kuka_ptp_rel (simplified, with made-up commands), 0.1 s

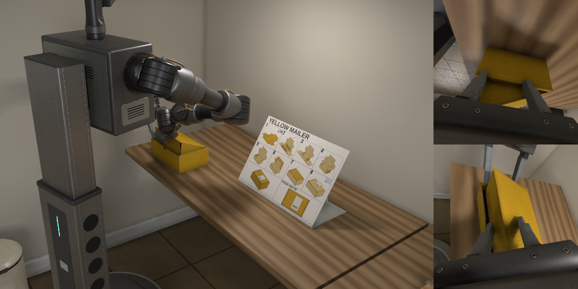R joints 64 14 -109 114 -16 -66 54, 441 61 129, 58 47 -66, 81 -22 54, 45. L joints 67 37 -88 82 -61 12 27, 508 184 91, -14 -51 -85, 97 -26 0, 70. Torso joints 806. Base. Camera -841 -1187 887, 73 56 -41, 62 -79 3

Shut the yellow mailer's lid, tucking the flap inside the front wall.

R: PTP_REL {A1 -3.08, A2 -0.91, A3 4.81, A4 -0.84, A5 -8.08, A6 -1.10, A7 2.74}
R: GRIP(62.5)
L: PTP_REL {A1 0.00, A2 -0.01, A3 -0.01, A4 -0.05, A5 0.00, A6 0.03, A7 -0.04}
